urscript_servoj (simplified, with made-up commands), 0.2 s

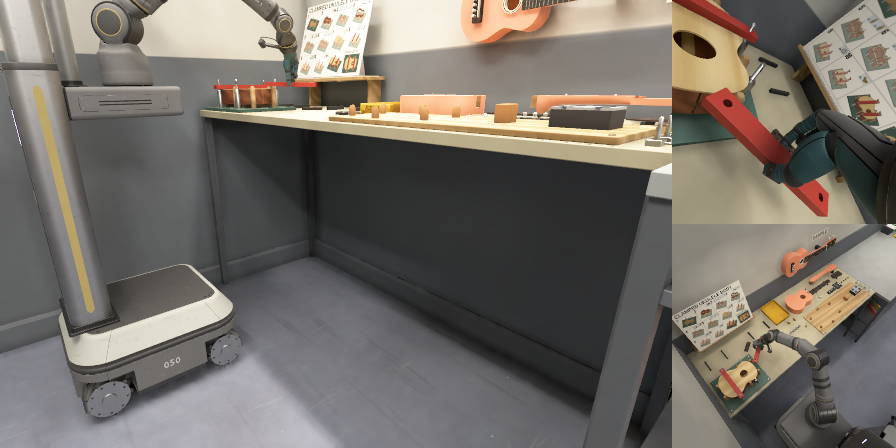R joints 36 46 37 82 4 33 -54, 603 -11 900, 0 1 -100, 80 60 0, 13, tips 14 22 104, 14 56 105, 6 37 53. Torso joints 526. Base. Camera -230 -1298 877, 59 74 -32, 78 -63 -1
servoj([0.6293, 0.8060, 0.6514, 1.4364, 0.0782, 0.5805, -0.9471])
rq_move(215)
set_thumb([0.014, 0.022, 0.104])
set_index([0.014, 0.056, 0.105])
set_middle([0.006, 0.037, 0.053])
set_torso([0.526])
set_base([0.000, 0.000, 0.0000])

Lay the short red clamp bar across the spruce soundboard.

servoj([0.6491, 0.8178, 0.8112, 1.4155, 0.0569, 0.7957, -1.1840])
rq_move(255)
set_thumb([0.018, 0.042, 0.098])
set_index([0.016, 0.037, 0.099])
